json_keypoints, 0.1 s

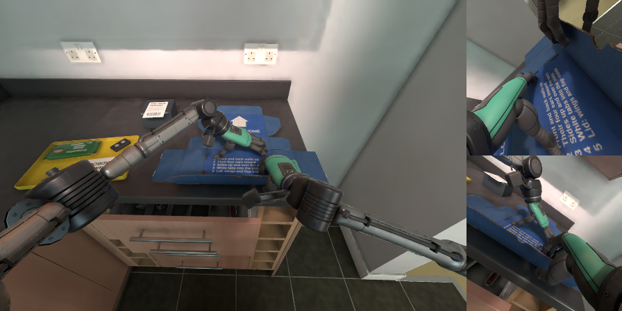R 435 -70 53, 34 15 -93, 93 10 35, 30, tips 15 24 124, 21 69 125, 4 69 125, -12 70 122, -28 72 109. L 571 -3 -3, 7 -1 -100, -7 100 -2, 96, tips 15 37 105, 21 -130 107, 3 -131 108, -13 -131 104, -31 -125 84. Base. Head 2 40. Camera 113 3 455, 72 3 -69, 4 -100 0
{"right": {"points": [394.9, -87.9, 164.1, 412.0, -72.0, 43.8, 458.4, -67.2, 61.4], "thumb": [14.9, 24.5, 124.3], "index": [21.2, 69.2, 125.1], "middle": [4.1, 69.5, 125.1], "ring": [-12.4, 70.0, 121.7], "little": [-27.9, 71.8, 109.3]}, "left": {"points": [563.3, -1.6, 116.5, 567.2, 54.6, -4.3, 575.1, -61.1, -2.2], "thumb": [14.6, 36.9, 105.3], "index": [21.2, -130.1, 107.0], "middle": [3.4, -130.8, 107.6], "ring": [-12.6, -130.8, 104.0], "little": [-30.7, -124.8, 83.7]}, "base": [0.0, 0.0, 0.000], "head": [0.037, 0.702]}

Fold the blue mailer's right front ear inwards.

{"right": {"points": [408.6, -116.5, 162.9, 411.4, -92.5, 40.9, 472.9, -83.4, 61.7], "thumb": [14.9, 16.6, 124.2], "index": [21.2, 77.2, 125.1], "middle": [4.1, 77.2, 125.1], "ring": [-12.4, 76.9, 121.6], "little": [-27.8, 79.7, 109.2]}, "left": {"points": [563.6, -0.7, 107.2, 567.2, 55.6, -13.5, 575.1, -60.1, -11.6], "thumb": [14.1, 36.3, 105.7], "index": [21.2, -130.1, 107.1], "middle": [4.4, -129.7, 107.6], "little": [-30.8, -125.3, 83.0]}, "base": [0.1, 0.0, 0.000], "head": [0.036, 0.701]}
